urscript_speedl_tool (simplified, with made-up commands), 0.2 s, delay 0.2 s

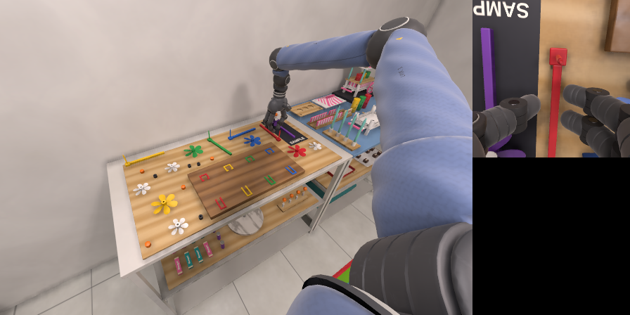R 213 592 924, 1 100 -1, -87 0 -50, 22, tips 0 -23 177, 15 22 178, -15 22 178. Base. Head -28 41. Camera 659, 0 66 75, 100 0 0

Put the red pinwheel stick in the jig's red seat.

speedl(in_tool([0.002, 0.014, 0.087, 0.00, 0.00, -0.02]), a=5)
rq_move(218)
set_thumb([0.000, 0.000, 0.000])
set_index([0.000, 0.000, 0.000])
set_middle([0.000, 0.000, 0.000])
set_base([0.000, 0.000, 0.00])
set_head([0.00, 0.00])
